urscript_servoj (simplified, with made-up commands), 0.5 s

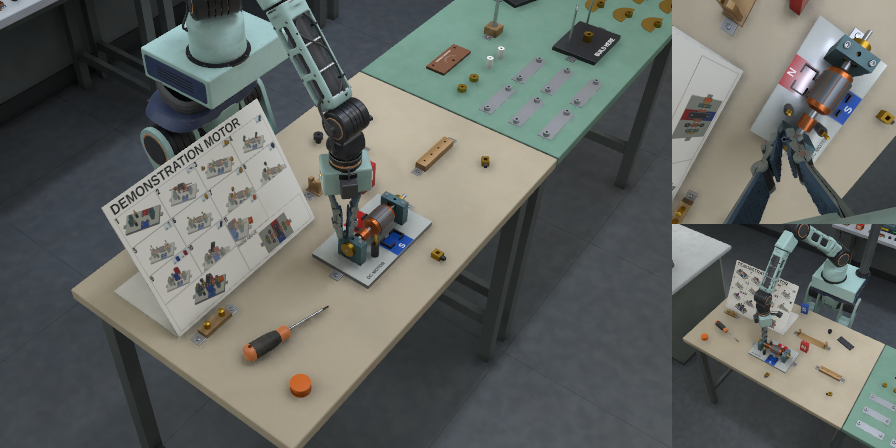R joints 30 45 17 99 -18 39 -142, 517 -155 88, -1 1 -100, 67 74 0, 8. Torso joints 413. Base. Camera 1245 -1118 1301, -44 56 -71, 79 62 0
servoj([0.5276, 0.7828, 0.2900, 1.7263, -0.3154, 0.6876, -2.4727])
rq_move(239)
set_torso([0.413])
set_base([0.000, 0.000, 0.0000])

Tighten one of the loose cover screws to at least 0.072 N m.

servoj([0.3075, 0.7608, -0.0031, 1.7252, 0.0082, 0.6647, -1.5733])
rq_move(255)
